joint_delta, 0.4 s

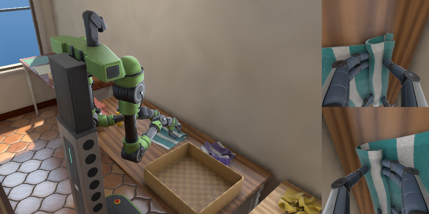R joints -24 -5 102 -38 -39 -139, 562 -77 832, 45 0 -89, -89 0 -45, 30, tips 0 -24 145, 12 23 146, -12 23 147. L joints -25 -9 106 -38 -39 -138, 539 84 831, 45 0 -90, 90 0 45, 30, tips 0 24 145, 12 -23 147, -12 -23 146. Torso joints 629. Base. Camera -564 -1196 1920, 57 66 -48, 76 -65 1

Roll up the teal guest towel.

R511521476506512494499t500500500i500500500m500500500 L510521478507509490499t500500500i500500500m500500500 B500500500
